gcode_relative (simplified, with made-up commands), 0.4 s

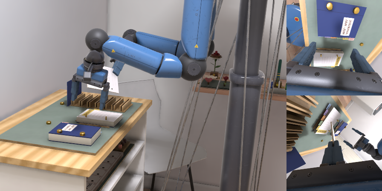R 397 -54 1028, 10 84 -53, -73 42 53, 4. L 418 245 992, 17 -16 -97, 98 -8 19, 94. Base. Camera 11 1573 1412, 16 -95 -27, -98 -17 4

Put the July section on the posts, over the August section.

T1 G91 G1 X-31.3 Y40.5 Z-14.8 A9.9 B9.0 C-9.5 S0.0
